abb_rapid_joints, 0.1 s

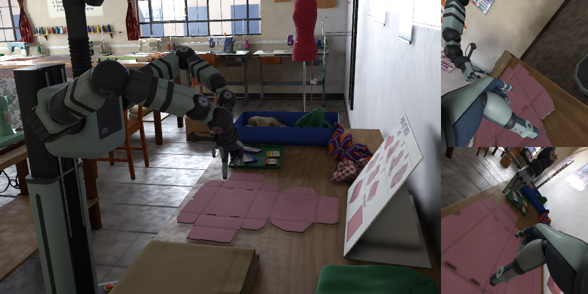R joints 122 21 40 83 9 -41 -86, 546 -57 130, 1 1 -100, 9 100 1, 59, tips 12 -10 103, 13 88 104, 5 36 65, -8 34 56. L joints 128 53 40 111 22 -35 -108, 439 165 108, 1 -13 -99, -4 99 -13, 60, tips 13 11 103, 13 -88 104, 5 -36 63, -9 -34 56. Torso joints 651. Base. Camera 869 -1232 577, -27 92 -29, 96 28 -4
T_ROB_R: MoveAbsJ [122.0,20.9,40.2,83.3,9.0,-40.7,-85.9], vmax, fine, tool0;
T_ROB_R: g_MoveTo 59.4;
T_ROB_R: Set_thumb [12.4,-10.0,103.4];
T_ROB_R: Set_index [13.2,87.6,104.4];
T_ROB_R: Set_middle [5.0,36.4,64.6];
T_ROB_R: Set_ring [-8.0,34.0,56.2];
T_ROB_L: MoveAbsJ [128.3,53.1,39.6,110.7,22.0,-35.4,-107.8], vmax, fine, tool0;
T_ROB_L: g_MoveTo 60.3;
T_ROB_L: Set_thumb [12.5,10.7,103.0];
T_ROB_L: Set_index [12.6,-88.0,104.2];
T_ROB_L: Set_middle [4.9,-36.4,62.8];
T_ROB_L: Set_ring [-8.6,-34.1,55.6];
Set_torso [650.6];
Set_base [0.0,0.0,0.0];

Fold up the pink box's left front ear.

T_ROB_R: MoveAbsJ [121.8,20.8,40.2,83.3,8.9,-40.4,-85.9], vmax, fine, tool0;
T_ROB_R: g_MoveTo 59.7;
T_ROB_R: Set_thumb [12.5,-10.4,103.4];
T_ROB_R: Set_index [13.0,89.5,104.3];
T_ROB_R: Set_middle [5.2,36.9,62.7];
T_ROB_R: Set_ring [-8.0,34.0,55.8];
T_ROB_L: MoveAbsJ [127.9,53.0,39.5,110.5,21.7,-35.2,-108.0], vmax, fine, tool0;
T_ROB_L: g_MoveTo 55.4;
T_ROB_L: Set_thumb [12.5,4.7,105.0];
T_ROB_L: Set_index [12.6,-86.0,105.2];
T_ROB_L: Set_middle [4.9,-36.4,62.7];
T_ROB_L: Set_ring [-8.0,-33.2,56.2];
